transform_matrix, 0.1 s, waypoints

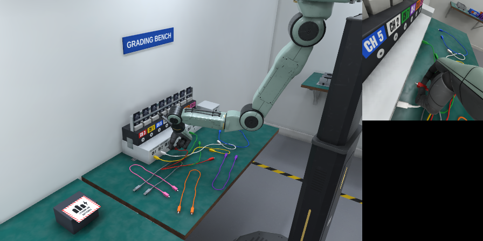R 573 166 37, 21 26 -94, -6 -96 -27, 0, tips 24 41 129, 25 66 131, 8 54 75, -14 52 67. Base. Camera -300 1133 860, 58 -68 -45, -75 -66 2
matrix: 0.976 -0.060 0.209 0.573 -0.114 -0.960 0.256 0.166 0.185 -0.274 -0.944 0.037; gripper: 0.000; thumb: 0.024 0.041 0.129; index: 0.025 0.066 0.131; middle: 0.008 0.054 0.075; ring: -0.014 0.052 0.067
base: 0.000 0.000 0.000

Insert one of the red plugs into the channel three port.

matrix: 0.978 -0.014 0.209 0.578 -0.070 -0.961 0.267 0.167 0.197 -0.275 -0.941 0.032; gripper: 0.001; thumb: 0.025 0.047 0.127; index: 0.026 0.060 0.127; middle: 0.008 0.053 0.076; ring: -0.014 0.052 0.066
base: 0.000 0.000 -0.001
